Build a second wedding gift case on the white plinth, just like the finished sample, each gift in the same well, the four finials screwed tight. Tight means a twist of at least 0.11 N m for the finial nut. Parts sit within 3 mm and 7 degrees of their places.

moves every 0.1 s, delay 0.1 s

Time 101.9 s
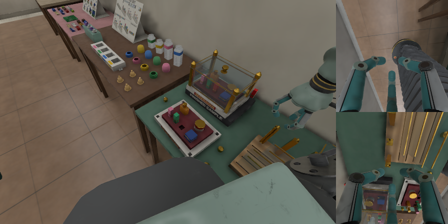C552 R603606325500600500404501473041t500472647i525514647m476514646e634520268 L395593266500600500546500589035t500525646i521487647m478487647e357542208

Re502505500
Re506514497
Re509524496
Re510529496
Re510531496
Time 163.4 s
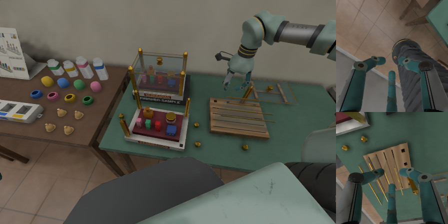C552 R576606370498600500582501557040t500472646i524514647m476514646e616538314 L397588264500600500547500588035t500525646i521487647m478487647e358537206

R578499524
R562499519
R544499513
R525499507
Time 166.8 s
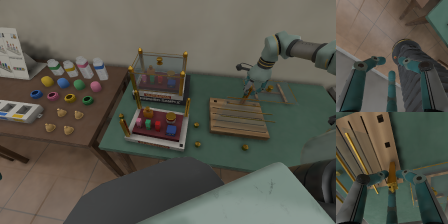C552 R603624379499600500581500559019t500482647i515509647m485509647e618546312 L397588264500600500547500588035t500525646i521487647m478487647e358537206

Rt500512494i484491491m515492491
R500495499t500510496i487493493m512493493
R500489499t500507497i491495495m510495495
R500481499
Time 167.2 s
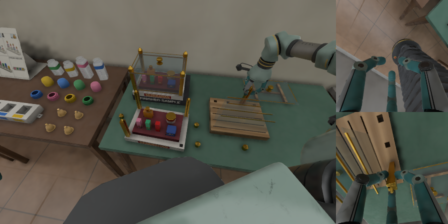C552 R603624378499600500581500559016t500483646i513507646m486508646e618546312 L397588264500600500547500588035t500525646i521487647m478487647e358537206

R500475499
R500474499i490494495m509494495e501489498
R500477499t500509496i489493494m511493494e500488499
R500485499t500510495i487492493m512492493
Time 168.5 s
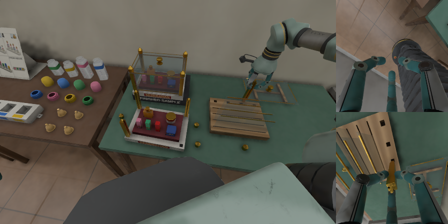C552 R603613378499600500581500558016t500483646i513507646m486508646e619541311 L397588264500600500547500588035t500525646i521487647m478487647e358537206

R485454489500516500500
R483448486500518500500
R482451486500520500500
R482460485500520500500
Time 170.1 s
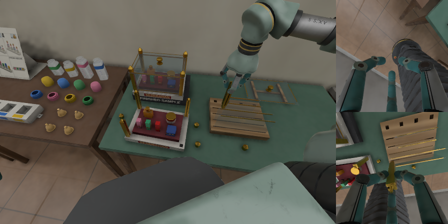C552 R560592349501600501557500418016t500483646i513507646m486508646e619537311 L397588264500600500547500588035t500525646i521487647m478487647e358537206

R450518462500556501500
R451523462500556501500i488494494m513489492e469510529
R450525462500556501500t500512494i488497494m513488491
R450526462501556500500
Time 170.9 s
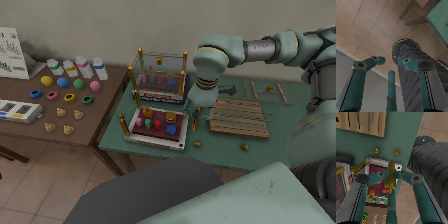C552 R528605326503600502445503416014t500484645i511505645m485508646e597545330 L397588264500600500547500588035t500525646i521487647m478487647e358537206

R473523479501530501500
R483525485500521501500
R491524491
R496520495500506500500
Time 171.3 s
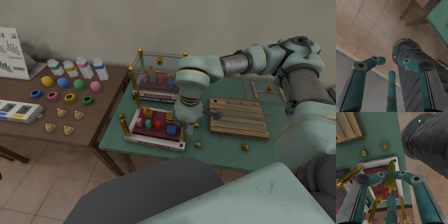C552 R518613319503600502418503443014t500484645i511505645m484508646e585553336 L397588264500600500547500588035t500525646i521487647m478487647e358537206

R499513498i490498495m513487491
hold
hold
hold
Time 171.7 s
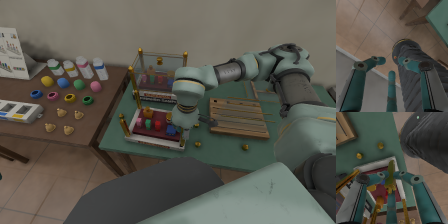C552 R517618318503600501415503447015t500484645i510506645m484507646e583558336 L397588264500600500547500588035t500525646i521487647m478487647e358537206

hold
Rt499512494i492497496m515488491
hold
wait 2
R502501498501503502500t499512494i493497497m515488490
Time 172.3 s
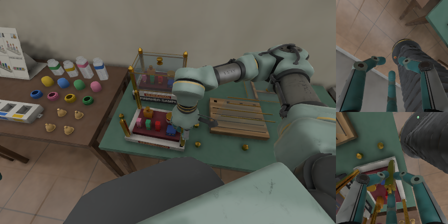C552 R517618318503600501415503447015t500484645i510506645m484507646e583558336 L397588264500600500547500588035t500525646i521487647m478487647e358537206

R502502497502506504500
R502504496502507505500
R502505496502505504500
R502506497
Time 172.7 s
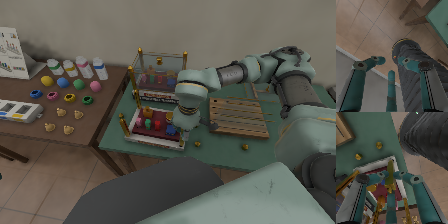C552 R517619318500600503413501451015t500484645i510506646m484507646e585559335 L397588264500600500547500588035t500525646i521487647m478487647e358537206

R501505498
Rt499512494i494497497m516488490
hold
hold
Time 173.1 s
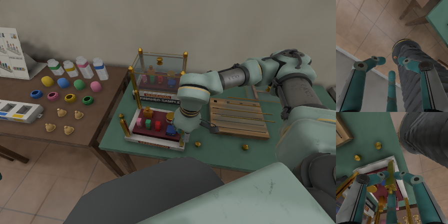C552 R517620317498600504412500453014t500484645i510506645m484507646e586561334 L397588264500600500547500588035t500525646i521487647m478487647e358537206

R501500500
R501498499500501500500
R500498500499503500500
R500498499498504501500
R500500499497504501500
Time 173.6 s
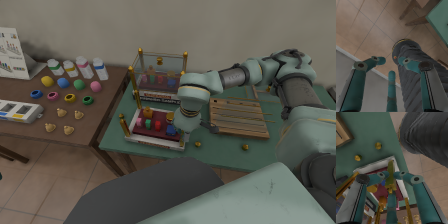C552 R518620317498600504411500454014t500484645i510506646m484508646e586561334 L397588264500600500547500588035t500525646i521487647m478487647e358537206

R500502499
R500504499
R500504499
hold
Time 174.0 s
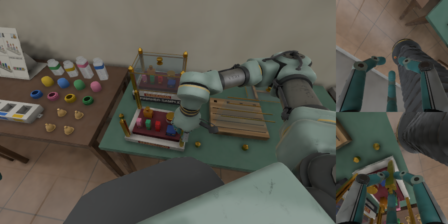C552 R517621317497600501410498457014t500484645i510506646m484508646e587562334 L397588264500600500547500588035t500525646i521487647m478487647e358537206

R501501499
hold
hold
Rt499512494i495498497
Rt499512494
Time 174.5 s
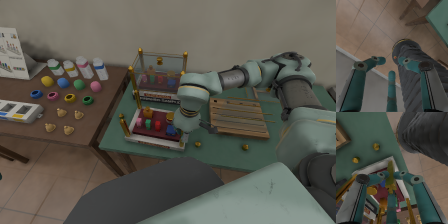C552 R517621317497600501410498457014t500484645i510506646m484508646e587562334 L397588264500600500547500588035t500525646i521487647m478487647e358537206

Rt499512494
R500503500t499511494m515487489
R500507499t499511494
R501510499t499511494
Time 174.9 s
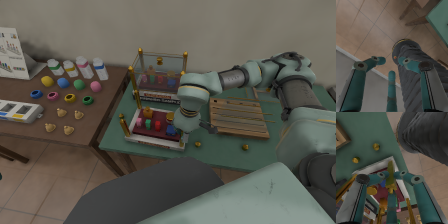C552 R517622317497600501410498457015t500484645i511507645m484508646e587562334 L397588264500600500547500588035t500525646i521487647m478487647e358537206

R501510499
hold
Rt499509496i496499498m512490493
Rt500503499i499500500m504496498
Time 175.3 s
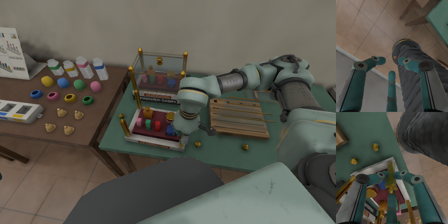C552 R517625317497600501410498457014t500484645i511506645m485508646e587564333 L397588264500600500547500588035t500525646i521487647m478487647e358537206

Rt500499500i501500500m499500500
Rt500498500i502501500m498501500
Rt500497500i503502500m497501500
Rt500496500i504502500m497502500
hold
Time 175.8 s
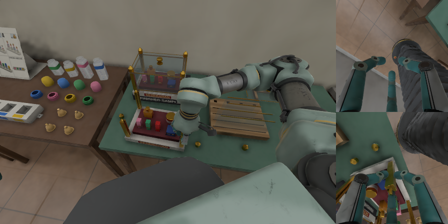C552 R517625317497600501410498457019t500482645i512507645m482509646e587564333 L397588264500600500547500588035t500525646i521487647m478487647e358537206

Rt500499500i504502500m499501500
Rt500499501i505503501
Rt500498501i505503501m499501500
hold
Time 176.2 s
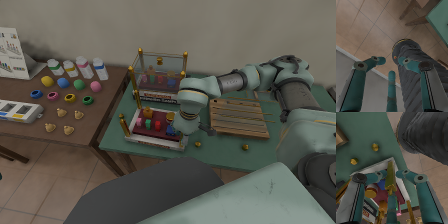C552 R517625317497600501410498457026t500479645i517510646m480511646e587565333 L397588264500600500547500588035t500525646i521487647m478487647e358537206

hold
R500492499
R501482500t500499500e499487502
R501466500e500475504
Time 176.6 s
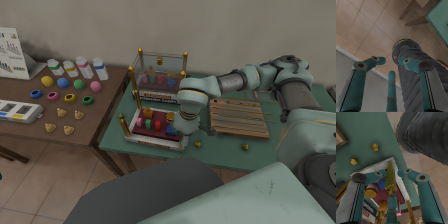C552 R517625317497600501410498457031t500477646i520512646m479511646e587564333 L397588264500600500547500588035t500525646i521487647m478487647e358537206

R503454501500501500500t500502500i498499500m503499500
R510454505500504500500t500503499i496498499m504499499
R521462512500508500500t500502500i498499500m502499500
R537478523499515500500t500503499i496497498m504498498
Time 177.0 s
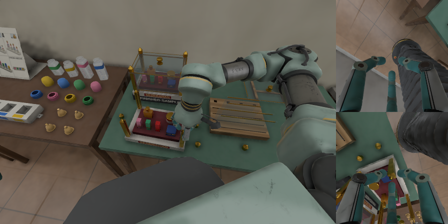C552 R518613318497600501409498458028t500478646i519511646m481511646e587556334 L397588264500600500547500588035t500525646i521487647m478487647e358537206

R552491533499522500500t500507498i491495496m509495496
R564501542499528499500t500501500i498499500m501499500
R572505547499531499500t500504499i494497498m505497498
R576507550499533499500t500496502i506503503m495503503
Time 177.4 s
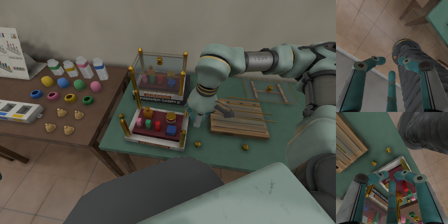C552 R531608327498600501403498476015t500483645i512507644m487508643e603553326 L397588264500600500547500588035t500525646i521487647m478487647e358537206

R578508550500533499500
R579508551500533499500
R579508550500533499500
R579508551500534499500
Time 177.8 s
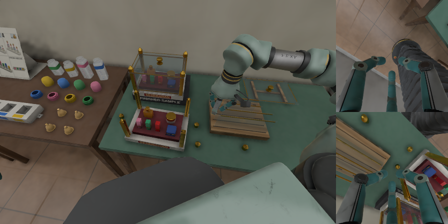C552 R555611342498600500401498512024t500480646i517510646m483510646e619552312 L397588264500600500547500588035t500525646i521487647m478487647e358537206

R578508550500533499500
R573507547500531499500
R565506541501528498500e504497496
R550504531501522498500
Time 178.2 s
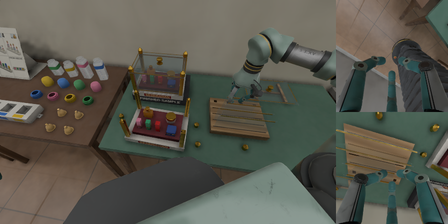C552 R579613358499600500411499546025t500479647i518510647m482510646e625552304 L397588264500600500547500588035t500525646i521487647m478487647e358537206

R535503522501515499500
R520501512501509499500
hold
hold
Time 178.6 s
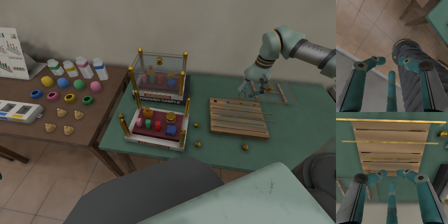C552 R592615367500600500422500562025t500479647i518510647m482510646e625552304 L397588264500600500547500588035t500525646i521487647m478487647e358537206

R501499500
R500499500500500500500
hold
hold
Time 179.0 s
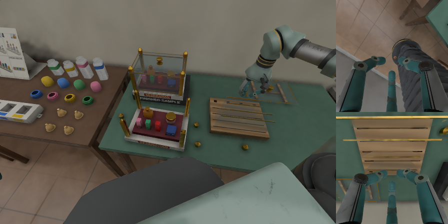C552 R593615367500600500423500564025t500479647i518510647m482510646e625552304 L397588264500600500547500588035t500525646i521487647m478487647e358537206

R500505499
R500512498500499500500
R500522498
R500528498
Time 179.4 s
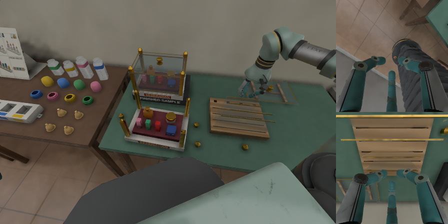C552 R593617367500600500423500563025t500479647i518510647m482510646e625552305 L397588264500600500547500588035t500525646i521487647m478487647e358537206

R500527498
R500521499
R500513499
hold
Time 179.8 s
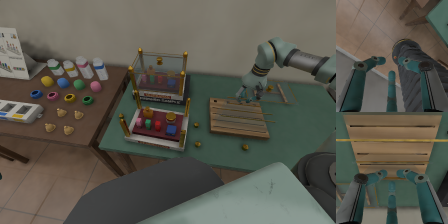C552 R593625367500600500422500563025t500479647i518510647m482510646e624554305 L397588264500600500547500588035t500525646i521487647m478487647e358537206

hold
Rt500504500i496498500m503498500
Rt500505500m504498500
Rt500505500i496498500
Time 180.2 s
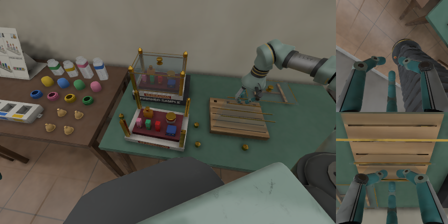C552 R593626367500600500422500563023t500481647i517510647m483510646e624555305 L397588264500600500547500588035t500525646i521487647m478487647e358537206

Rt500505500i495497500m504498500
Rt500505500m504497500
Rt500505500i495497500m504497500
Rt500505500i495497500m504497500
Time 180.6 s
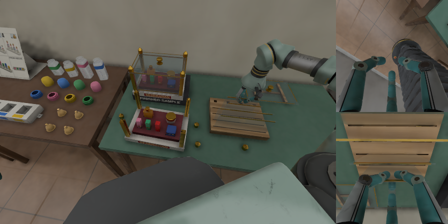C552 R593626367500600500422500563011t500487647i512507647m488507647e624555305 L397588264500600500547500588035t500525646i521487647m478487647e358537206

Rt500505500i495497500m504498500
Rt500505500i495497500m502499500
Rt500506500i495497500m500500499
Rt500513492i484491489m517490489
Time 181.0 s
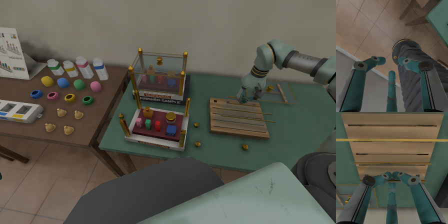C552 R593626367500600500422500563004t500492647i508504648m489506647e624555305 L397588264500600500547500588035t500525646i521487647m478487647e358537206

Rt500524482i470483473m531482474
Rt500531473i463478457m540477460
Ri464479459m538478461
R500498499t500529476
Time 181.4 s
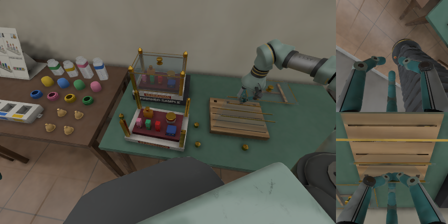C552 R593626367500600500422500563000t500495645i505503646m492505646e624555305 L397588264500600500547500588035t500525646i521487647m478487647e358537206

R500494499i465480461
R500488499
R500479499
R500473499
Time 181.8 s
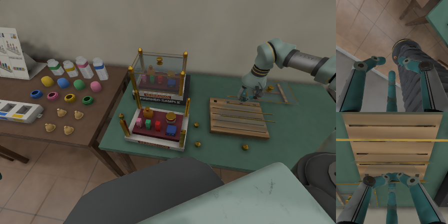C552 R593624367500600500422500563000t500495645i505503646m492505646e624555305 L397588264500600500547500588035t500525646i521487647m478487647e358537206

R500472499
R500476499
R500484499
R500491499
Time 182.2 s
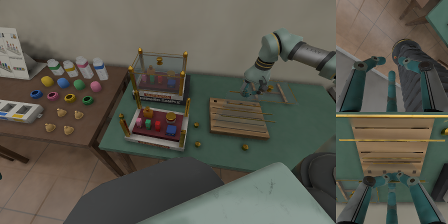C552 R593616367500600500422500563000t500495645i505503646m492505646e625553304 L397588264500600500547500588035t500525646i521487647m478487647e358537206

hold
hold
hold
hold
R499493499500499500500
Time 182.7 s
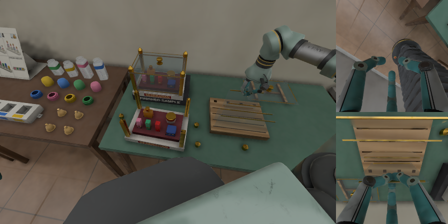C552 R593615367500600500422500563000t500495645i505503646m492505646e625552304 L397588264500600500547500588035t500525646i521487647m478487647e358537206

R497484498500498500500
R492467496500495500500
R488453494500492500500
R484445492500490500500
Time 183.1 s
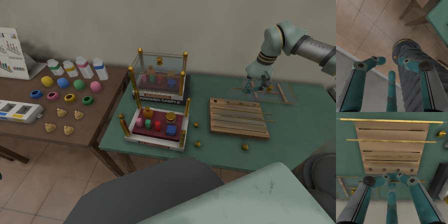C552 R592610367500600500420500561000t500495645i505503646m492505646e625551304 L397588264500600500547500588035t500525646i521487647m478487647e358537206

R482446491500488500500
R475457489500484500500
R466469485499479500500
R453479480499471500500
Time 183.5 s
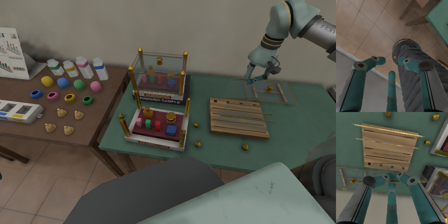C552 R586594364500600500413500549000t500495645i505503646m492505646e624547306 L397588264500600500547500588035t500525646i521487647m478487647e358537206

R442485476499464500500
R434487472499458501500e480491522
R429488470499456501500e475489526
R427488469499454501500
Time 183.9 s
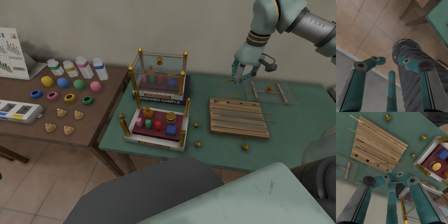C552 R568589357500600499401500513000t500495645i505503646m492505646e620545311 L397588264500600500547500588035t500525646i521487647m478487647e358537206

R427489469499454501500
R427488469499454501500
R428488469499454501500
R433489471499457501500
